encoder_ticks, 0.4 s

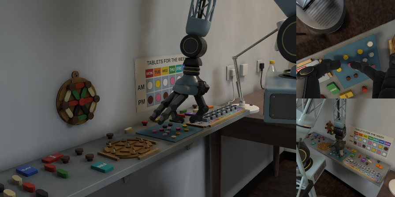R joints 38 28 20 144 -17 7 -49, 442 -100 37, 9 10 -99, 70 71 13, 25, tips 0 -25 158, 30 124 157, 0 23 160, -30 124 157. Torso joints 489. Camera 168 947 340, 37 -91 -19, -93 -37 -4
2477,2361,2275,3687,1855,2133,1493,25,0,-25,158,30,124,157,0,23,160,-30,124,157,489

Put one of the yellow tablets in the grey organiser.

2471,2367,2273,3687,1857,2127,1497,25,0,-25,158,30,125,157,0,23,160,-30,124,158,489
